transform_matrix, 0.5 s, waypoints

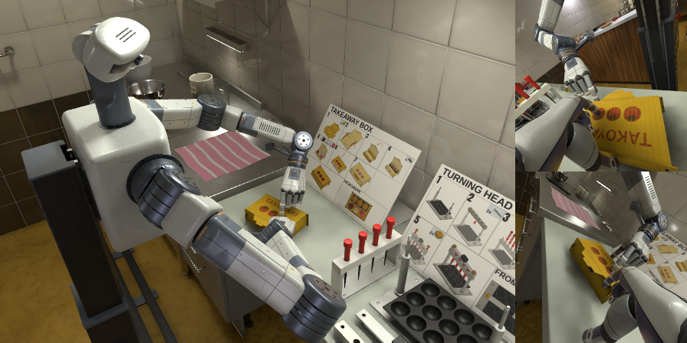R 403 -78 38, 16 20 -97, 61 75 26, 55, tips 15 -1 125, 15 94 125, 7 44 74, -10 41 66, -21 39 59. L 502 31 57, -24 -1 -97, 64 75 -17, 55, tips 15 0 124, 16 -95 125, 6 -43 74, -10 -40 66, -22 -39 59. Base. Camera -112 -909 953, 41 73 -55, 85 -52 -6
right matrix: -0.775 0.611 0.163 0.403 0.632 0.749 0.197 -0.078 -0.001 0.255 -0.967 0.038; gripper: 0.055; thumb: 0.015 -0.001 0.125; index: 0.015 0.094 0.125; middle: 0.007 0.044 0.074; ring: -0.010 0.041 0.066; little: -0.021 0.039 0.059
left matrix: -0.730 0.640 -0.241 0.502 0.662 0.750 -0.013 0.031 0.173 -0.169 -0.970 0.057; gripper: 0.055; thumb: 0.015 0.000 0.124; index: 0.016 -0.095 0.125; middle: 0.006 -0.043 0.074; ring: -0.010 -0.040 0.066; little: -0.022 -0.039 0.059
base: 0.000 0.000 0.000

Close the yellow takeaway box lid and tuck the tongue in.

right matrix: -0.778 0.602 0.181 0.382 0.629 0.745 0.222 -0.077 -0.001 0.286 -0.958 0.064; thumb: 0.015 0.000 0.125; index: 0.015 0.095 0.125
left matrix: -0.730 0.640 -0.240 0.502 0.662 0.750 -0.012 0.031 0.172 -0.168 -0.971 0.055; thumb: 0.015 0.001 0.125; index: 0.015 -0.094 0.126; middle: 0.006 -0.044 0.073; ring: -0.010 -0.041 0.066; little: -0.021 -0.039 0.059
